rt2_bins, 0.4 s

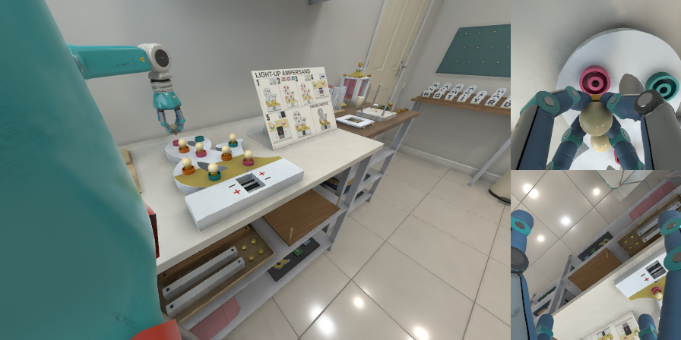R 351 47 383, 0 0 -100, 0 100 0, 126, tips 0 -73 123, 72 0 123, 0 72 123, -72 0 123. L 268 711 94, 1 1 -100, 78 63 1, 14, tips 0 14 121, 14 0 121, 0 -13 121, -13 0 121. Base. Head 52 34. Camera 131 69 318, 51 65 -57, 78 -62 0

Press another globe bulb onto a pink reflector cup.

0 128 128 128 128 128 128 0 128 128 128 128 128 128 128 128 128 128 128 128 128 131 102 128 128 130 255 128 128 128 128 128 128 128 128 128 128 128 127 128 128 128 128 128
